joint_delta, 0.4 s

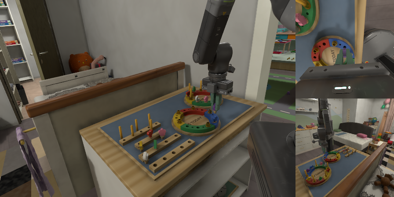R joints -35 57 98 0 25 -112, 459 199 85, 0 0 -100, -55 -84 0, 9. Torso joints 421. Base. Camera -276 232 439, 87 32 -39, 31 -95 -9

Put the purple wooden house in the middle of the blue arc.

R499516498497485504492 B500500500
